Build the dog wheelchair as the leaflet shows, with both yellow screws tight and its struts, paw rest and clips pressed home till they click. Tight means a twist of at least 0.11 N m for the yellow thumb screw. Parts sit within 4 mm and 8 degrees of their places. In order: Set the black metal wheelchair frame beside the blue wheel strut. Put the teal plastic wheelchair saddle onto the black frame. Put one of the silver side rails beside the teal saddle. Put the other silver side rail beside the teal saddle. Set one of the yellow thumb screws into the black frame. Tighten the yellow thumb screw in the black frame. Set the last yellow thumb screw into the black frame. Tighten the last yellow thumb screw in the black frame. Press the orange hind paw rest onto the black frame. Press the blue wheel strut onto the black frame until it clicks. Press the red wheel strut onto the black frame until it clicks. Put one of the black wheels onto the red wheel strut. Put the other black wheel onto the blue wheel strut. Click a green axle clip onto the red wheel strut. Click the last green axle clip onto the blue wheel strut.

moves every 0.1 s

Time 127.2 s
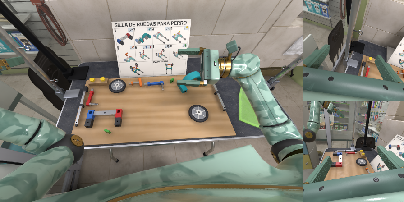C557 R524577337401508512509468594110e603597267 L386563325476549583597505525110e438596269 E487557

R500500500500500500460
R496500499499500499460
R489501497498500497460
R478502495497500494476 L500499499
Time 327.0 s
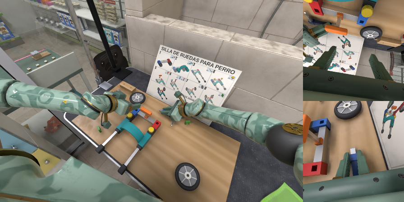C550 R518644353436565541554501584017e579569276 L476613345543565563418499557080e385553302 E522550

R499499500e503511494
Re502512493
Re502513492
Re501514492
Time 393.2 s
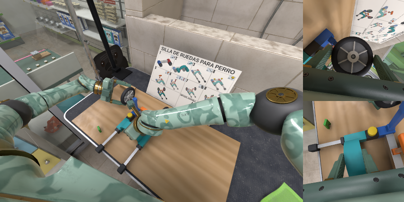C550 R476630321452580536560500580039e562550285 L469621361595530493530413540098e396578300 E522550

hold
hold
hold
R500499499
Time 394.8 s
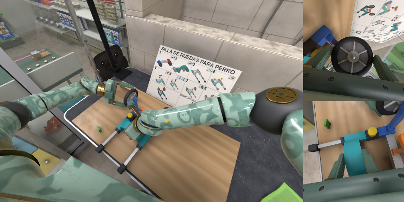C550 R476630321452580536560500580039e562549285 L474621358595530494530413540098e395578299 E522550

R500500499500500500517 L501499499500500500512
hold
L500500499
hold
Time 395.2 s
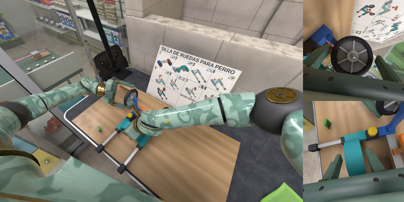C550 R476630320452580536560500580056e562550285 L474621358595530494530413540110e395578299 E522550

R500499500
R501495499 L496498500
R503490498 L491495500
R505481496 L485489501
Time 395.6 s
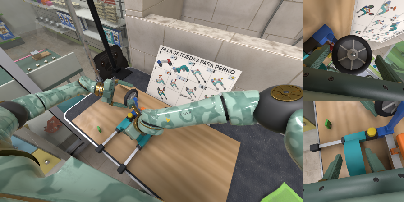C550 R477627320452580536560500580056e563548285 L471620358595530494530413540110e394577299 E522550

R506473495 L480483501501501499500
R507468493499498502500 L480473499505504499500
R507467491497496504500e518474498 L486464496509506498500
R507469490494495507500e519476497 L494460494512508497500
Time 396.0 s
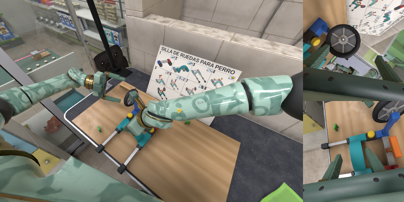C550 R480613317448579532557505582056e569539285 L464607357595528491530409530110e389571298 E522550

R505472490491493510500 L500462491514510497500
R504475490491492513500 L503469490515511497500
R503476491492493516500 L503477489515512497500
R503478493493494518500 L503484488515511497500
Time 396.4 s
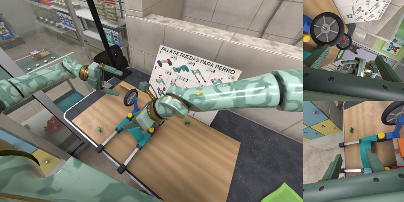C550 R481602313430570516545526586056e580534283 L465595353594528481529404504110e386565298 E522550

R504479496495496518500 L504487488515511496500
R505480498496498519500 L504489488515511496500
R506481499497500519500 L504491487515511497500
R508482501499503519500 L503494487515511497500
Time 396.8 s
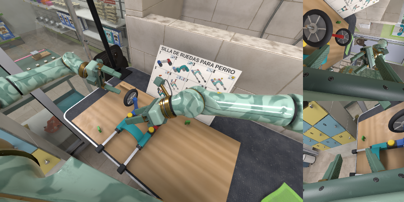C550 R484594312413549512534541585056e593550276 L467590347592529472523405478110e386564298 E522550

R509483504500506519500 L503495487515511496500
R511485507501508518500 L503498487515511497500
R513487509502510516500 L504500487515511497500
R515490510502512514500 L504500487515511497500
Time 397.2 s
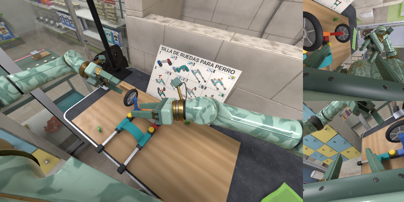C550 R488588315407528522534547582056e601565267 L468590343588532465515411456110e386564298 E522550

R517492511502514513500 L503500486515511497500
R518495513502516511500 L503500487515511497500
R519498513502517508500 L503501487515511497500
R521500513502517506500e509465507 L503501487515511497500
